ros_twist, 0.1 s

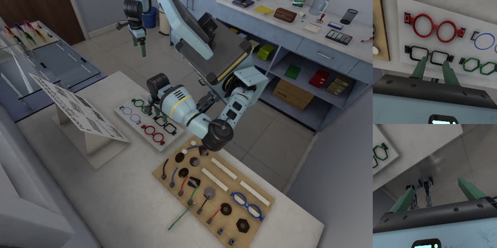R 401 -278 204, 0 0 -100, 0 -100 0, 110. L 475 129 85, -1 0 -100, 28 -96 -1, 40. Base. Camera 702 662 793, -35 -49 -80, -85 52 6

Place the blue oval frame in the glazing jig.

right_twist: {linear: {x: 0.000, y: 0.000, z: 0.000}, angular: {x: 0.00, y: 0.00, z: 0.00}}
right_gripper: {position: 0.110}
left_twist: {linear: {x: -0.055, y: 0.237, z: -0.002}, angular: {x: 0.00, y: 0.00, z: 0.00}}
left_gripper: {position: 0.040}
cmd_vel: {linear: {x: 0.000, y: 0.000}, angular: {z: 0.00}}
